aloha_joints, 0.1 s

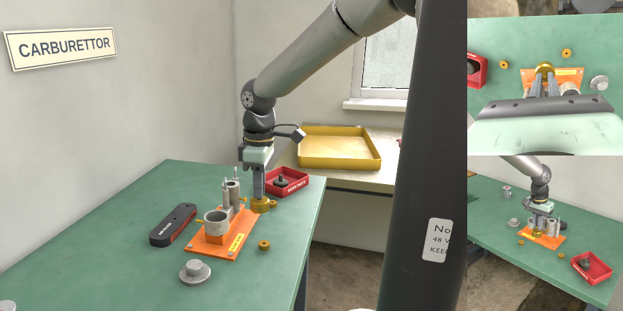R joints -28 36 29 98 -21 52 -27, 385 409 111, 0 0 -100, -100 -6 0, 11. Torso joints 487. Camera -312 202 482, 87 33 -36, 35 -94 -3
[-0.494, 0.621, 0.511, 1.708, -0.368, 0.907, -0.475, 0.10, 0.487]

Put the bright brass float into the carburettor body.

[-0.581, 0.617, 0.523, 1.653, -0.357, 0.967, -0.402, 0.07, 0.487]
